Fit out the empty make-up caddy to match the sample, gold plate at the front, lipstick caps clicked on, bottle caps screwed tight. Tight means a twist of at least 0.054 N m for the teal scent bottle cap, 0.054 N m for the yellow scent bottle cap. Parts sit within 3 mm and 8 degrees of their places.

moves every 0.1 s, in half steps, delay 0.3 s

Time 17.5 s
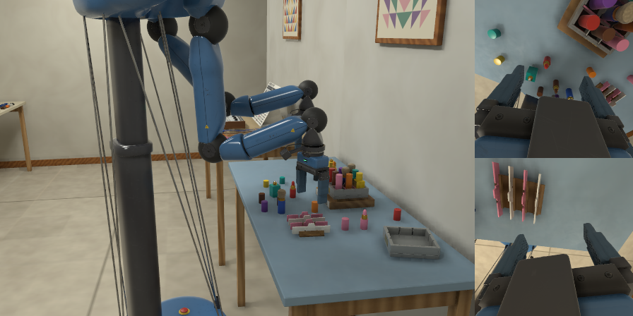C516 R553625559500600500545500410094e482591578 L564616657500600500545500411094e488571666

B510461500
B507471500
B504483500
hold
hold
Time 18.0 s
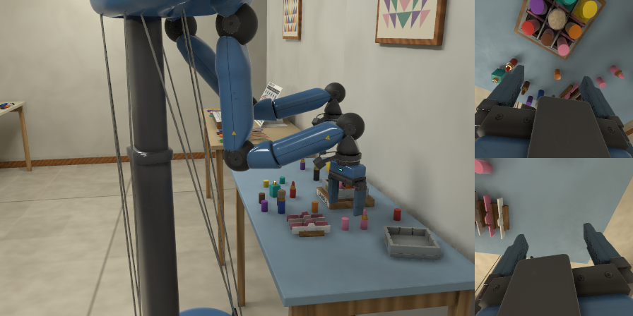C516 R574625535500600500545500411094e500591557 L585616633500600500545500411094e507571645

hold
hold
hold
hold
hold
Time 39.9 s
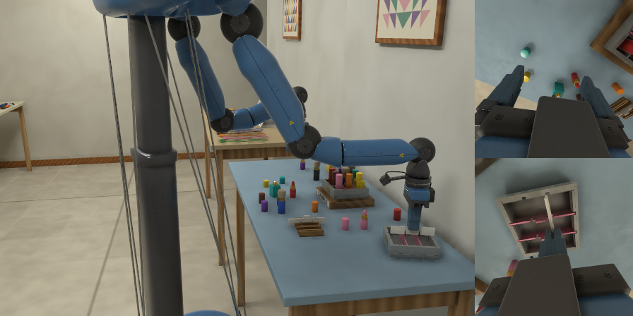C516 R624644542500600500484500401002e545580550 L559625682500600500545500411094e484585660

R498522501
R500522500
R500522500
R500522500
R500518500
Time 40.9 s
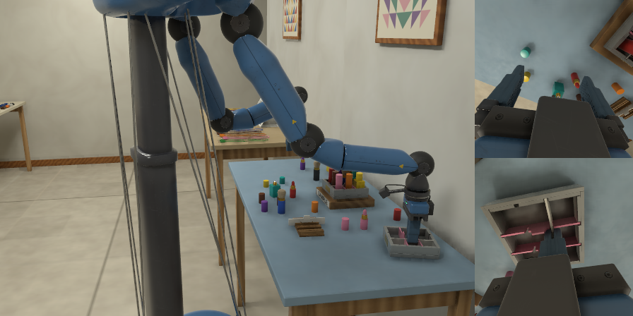C516 R625654542500600500484500401002e547579550 L559625682500600500545500411094e484585660

R498502501500500500510
hold
hold
hold
hold
R500496500
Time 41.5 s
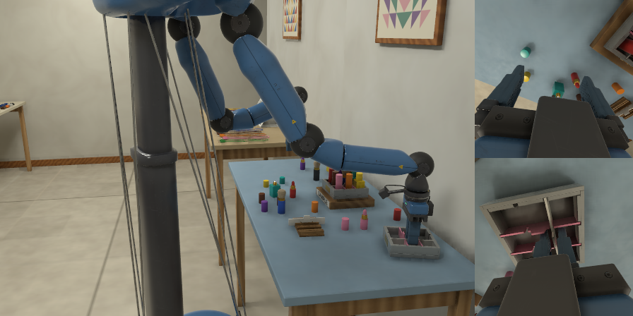C516 R624654542500600500484500401016e546579550 L559625682500600500545500411094e484585660

R500478500
R498458501500500500506
R493448503
R481450511
R458470527500496500500
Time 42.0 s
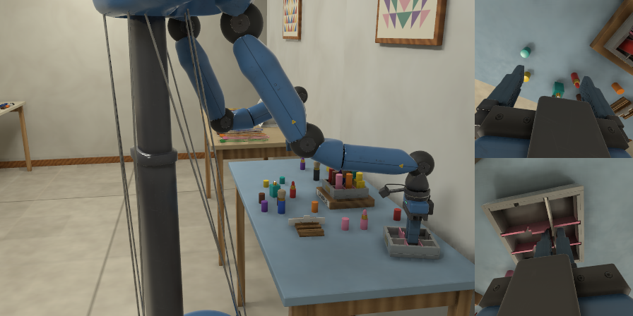C516 R624652542500600500484500401012e546579550 L559625682500600500545500411094e484585660

R431492545498494501500
R411500559499492503500
R401500566501490502500
R397500568500490500500
R394502567500490500500
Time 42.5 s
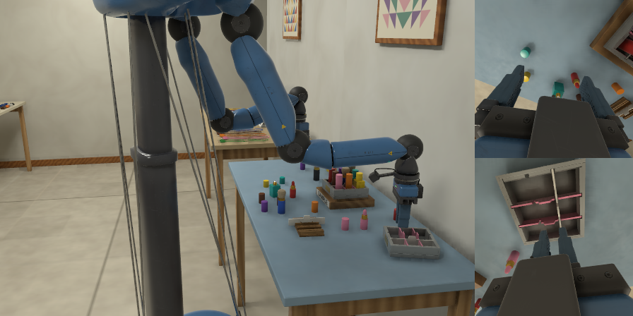C516 R615643548501600500486500401018e535584552 L559625682500600500545500411094e484585660

R394502567501490502500
R395502568501490502500
R395502568503490501500
R395502568503490501500
R401506566501490502500
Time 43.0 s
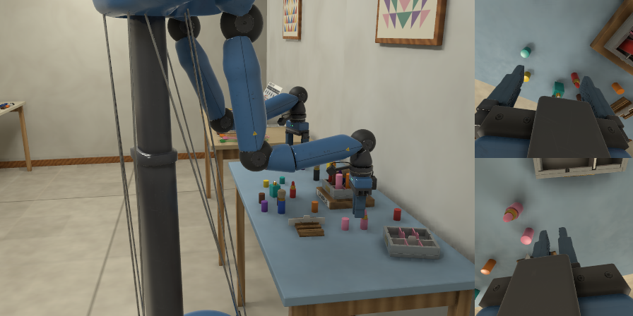C516 R591643564501600499495499400018e509590555 L559625682500600500545500411094e484585660

R409514560501492502500
R432524544501494502500
R458532527
R480524514
hold
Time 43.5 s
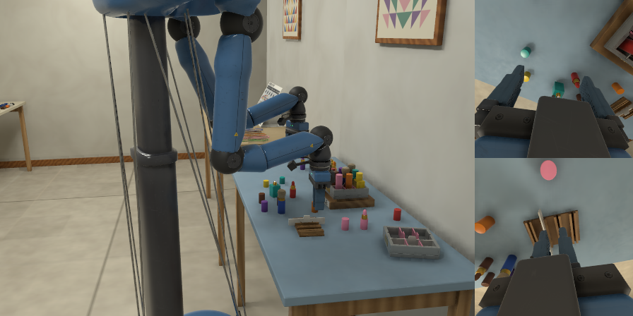C516 R561644584500600499505499400018e490589548 L559625682500600500545500411094e484585660

hold
hold
hold
hold
R498512501
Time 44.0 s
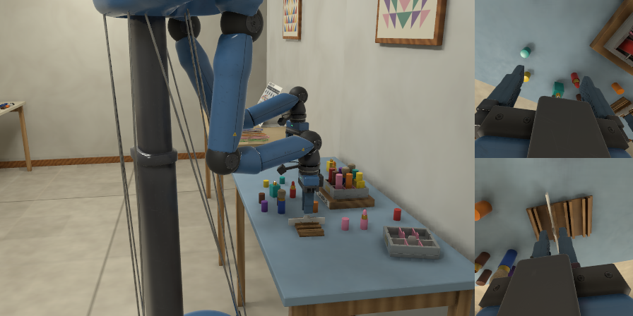C516 R555648587500600500506500400018e488589545 L559625682500600500545500411094e484585660

R498524501
R500530500
R500530500502498499482
R500522500
R500512500
hold
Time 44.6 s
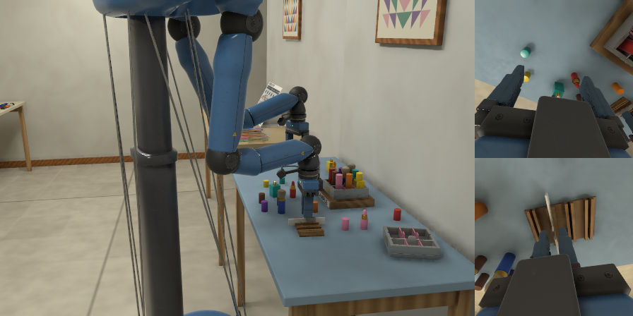C516 R555652588499600500506500400018e488589545 L559625682500600500545500411094e484585660

hold
hold
hold
hold
hold
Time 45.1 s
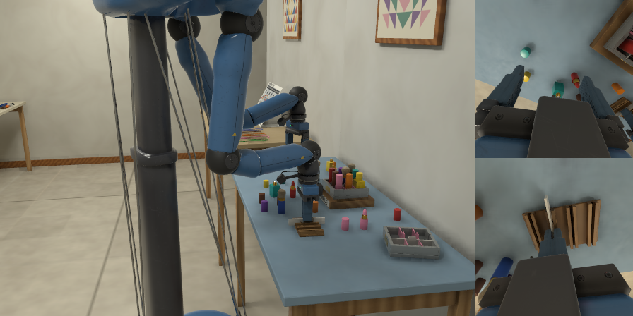C516 R555656588500600501507501400003e488589545 L559625682500600500545500411094e484585660

hold
R500480500
R502456499
R505434496500502500500
R515422490
R541440480498504501500
R568468467498506501500
R590488456498508501500
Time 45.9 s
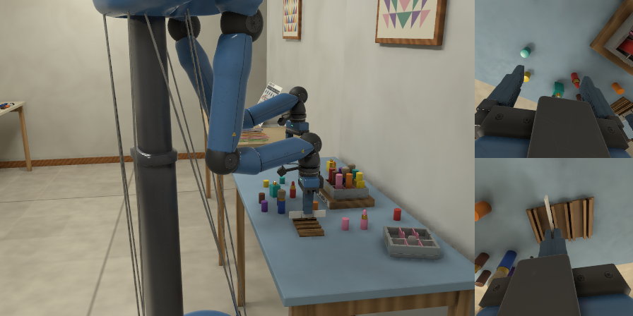C516 R555647587500600501506501400002e487589545 L559625682500600500545500411094e484585660

R604496448499510498500
R609500445499510498500
R609500445499510498500
R607498446497510499500
R607498446497510499500
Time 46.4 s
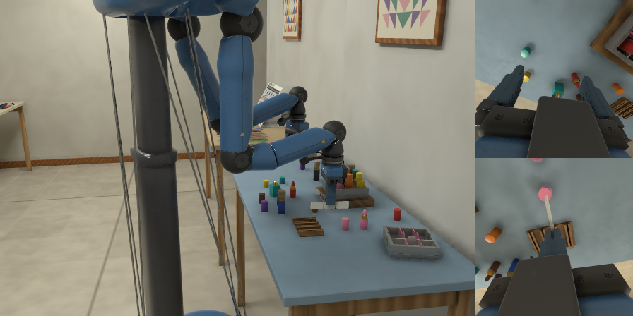C516 R575639578500600501500501400002e499590553 L559625682500600500545500411094e484585660

R609500445499510498500
R609500445499510498500
R604504448499508498500
R593512453499508498500
R568522467
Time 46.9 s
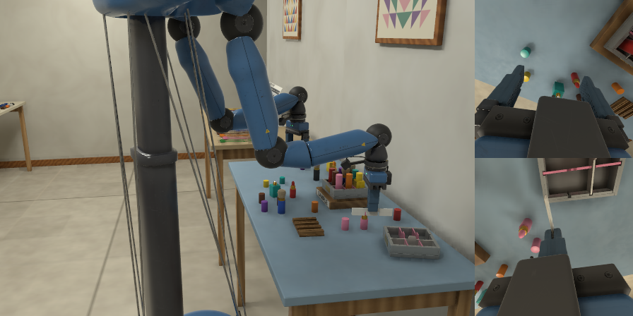C516 R601639564500600500491500400002e525588556 L559625682500600500545500411094e484585660

R541528480499504498500
R518520491
R505506497
hold
hold
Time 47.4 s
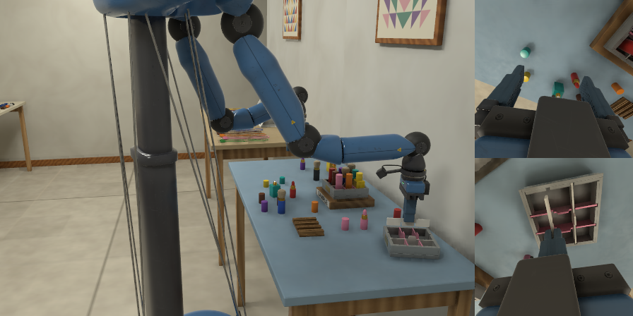C516 R625643552500600500484500401002e545579553 L559625682500600500545500411094e484585660

R498504501
R499510503
R501518502
R500520500
R500522500
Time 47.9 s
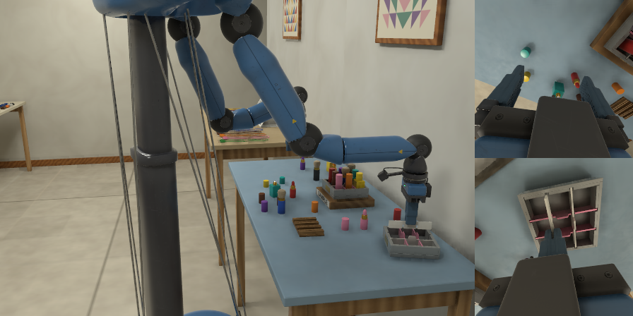C516 R626644551500600500484500401002e546579553 L559625682500600500545500411094e484585660

R498522501
R500522500
R500522500
R500518500
R500512500
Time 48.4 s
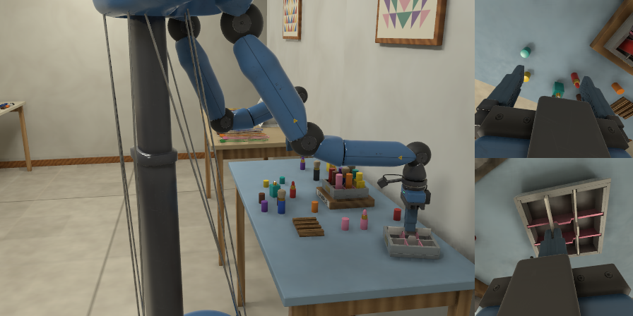C516 R626650552500600500484500401002e547579553 L559625682500600500545500411094e484585660

hold
hold
R500502500500500500514
R500502500500500500510
hold
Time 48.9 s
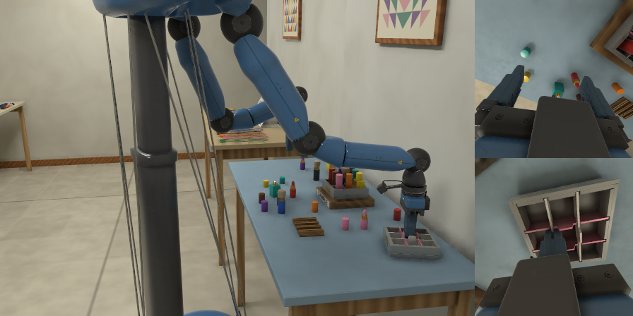C516 R626654552500600500484500401002e548578553 L559625682500600500545500411094e484585660

hold
hold
hold
R498494501
R498478501
R498458501500500500530
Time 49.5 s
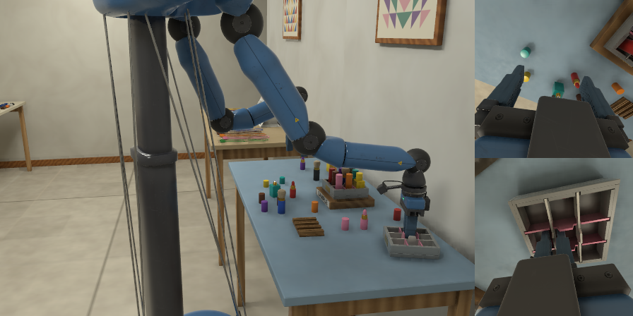C516 R626655552500600500484500401012e548578553 L559625682500600500545500411094e484585660

R495436503
R485428510500502500500
R462450527500504500500
R438478546501506502500
R418494560501508502500
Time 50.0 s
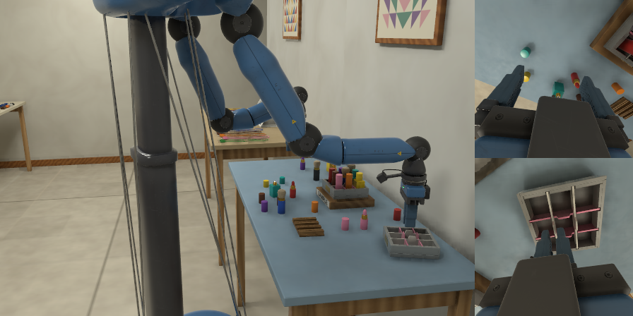C516 R625644552500600500484500401012e546579553 L559625682500600500545500411094e484585660

R406498568500508500500
R399502571500508500500
R401506570501508502500
R411522563501508502500
R424540554501508502500
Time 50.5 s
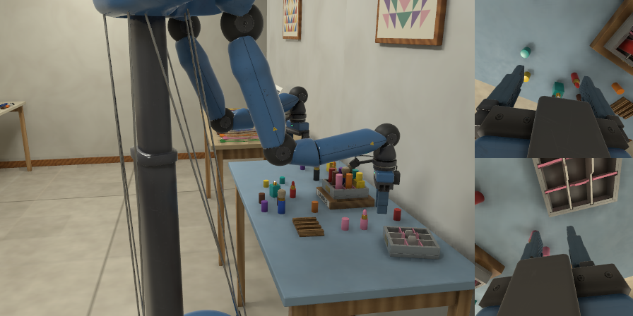C516 R605639567501600500477500403042e528587557 L559625682500600500545500411094e484585660

R449548536
R474542519
R490524507
R496508502
hold
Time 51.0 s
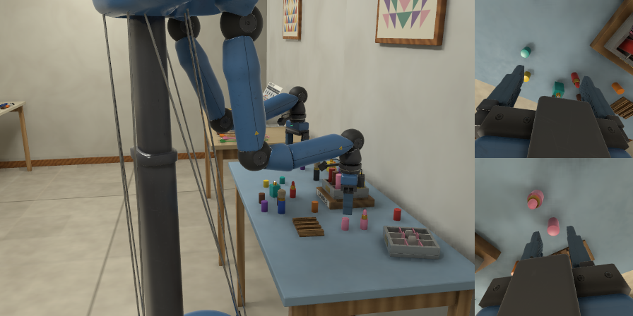C516 R587646580500600500472500404042e510590557 L559625682500600500545500411094e484585660

R500498500500502500500
hold
hold
R502512499
R502524499
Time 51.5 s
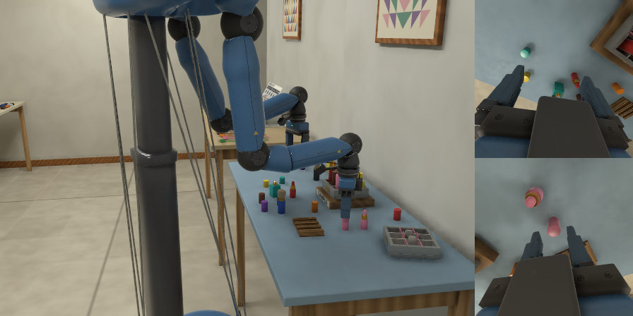C516 R585649581500600500471500404042e509590556 L559625682500600500545500411094e484585660

R500532500
R500532500502500499472
R500524500
R500512500
R500504500
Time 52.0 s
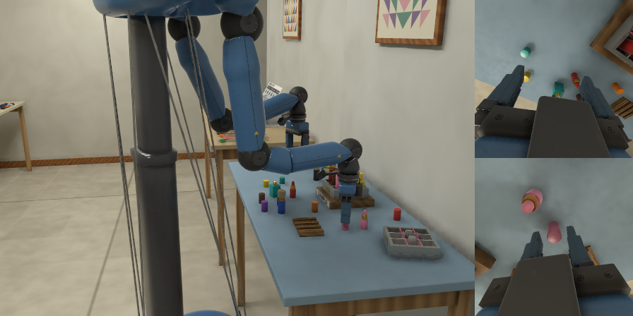C516 R585654581500600500471500404042e510590557 L559625682500600500545500411094e484585660

hold
hold
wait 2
R500484500
R500466500
R500444500
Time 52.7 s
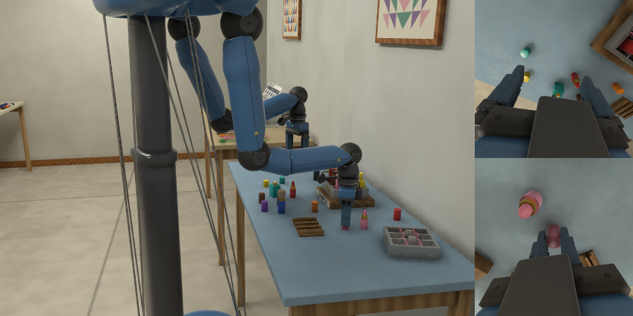C516 R586657581500600501471501404023e510590557 L559625682500600500545500411094e484585660

R503428501
R516428501
R534438501
R554464501
R565488502
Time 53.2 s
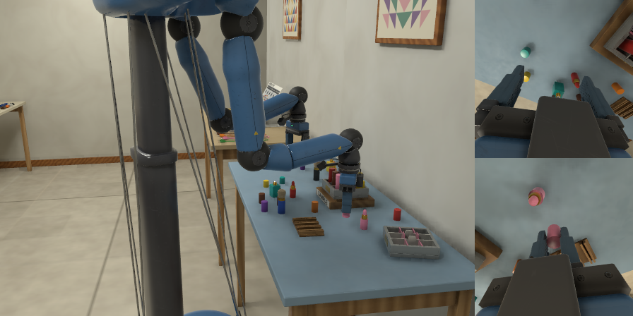C516 R586646581500600501471501404023e509590556 L559625682500600500545500411094e484585660

R554502501
R536506500
R515506499
hold
hold
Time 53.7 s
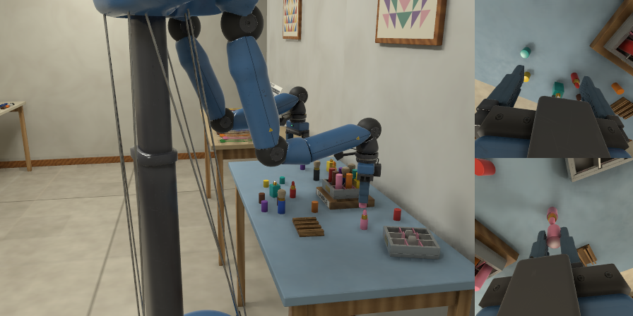C516 R600638581499600501471500404023e523588560 L559625682500600500545500411094e484585660

R500498500
R501500502
R500506500
R500514500
R500524500
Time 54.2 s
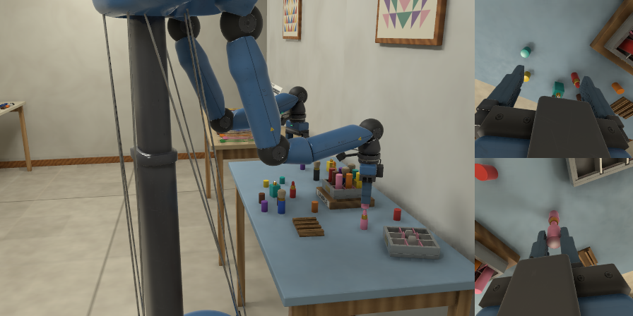C516 R601638581500600501471501404023e524588560 L559625682500600500545500411094e484585660

R498530501
R497530499
R499530498
R497528499
R496522500
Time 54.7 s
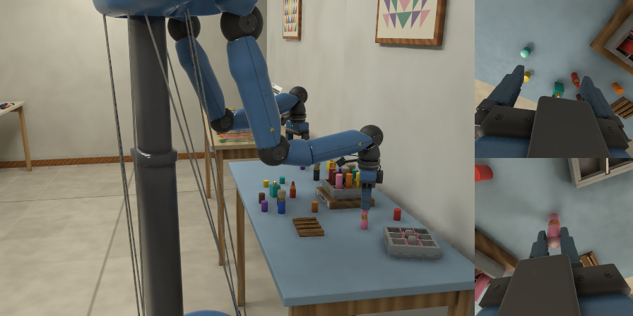C516 R601644581500600501471501404023e524588560 L559625682500600500545500411094e484585660

R496514500
R496514500498498501500
hold
hold
R496492497
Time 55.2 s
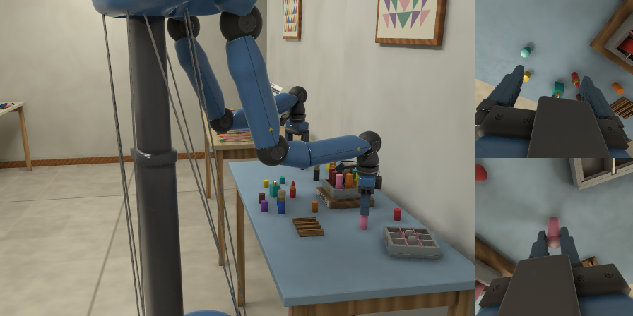C516 R601648581501600500471501404023e524588560 L558624682500600500545500411094e484584660

R496468495
R505434487
R510418471
R520436439
R528464411
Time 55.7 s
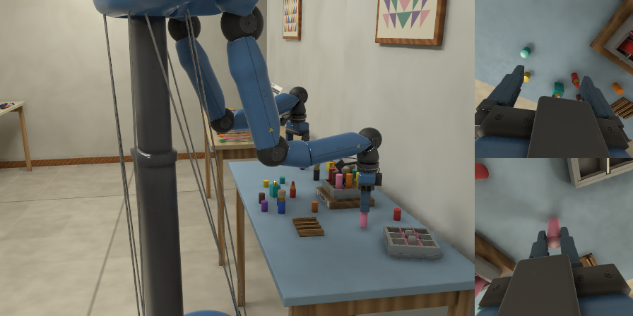C516 R601643581500600500472500404023e523588560 L559625682500600500545500411094e484585660

R534486392
R538496386
R535500390
R532502400
R522510427
